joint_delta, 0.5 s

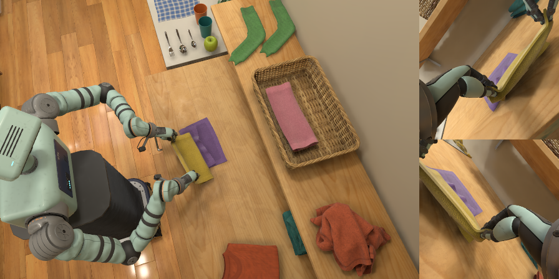R joints 33 21 -20 111 46 -95 48, 530 -112 898, 16 6 -99, 93 32 17, 0, tips 13 32 105, 18 40 105, 7 44 107. L joints 44 36 -45 120 47 -106 94, 488 91 902, 17 -2 -99, -98 9 -17, 0, tips 13 -37 105, 20 -46 107, 4 -43 106. Torso joints 248. Base. Camera 544 -453 2130, 8 37 -93, 96 -29 -4

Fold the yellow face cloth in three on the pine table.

R486500493495494499501500t503529486i497483491m498488493 L485496489499493501501500t502473487i496519490m501509494 B500500500
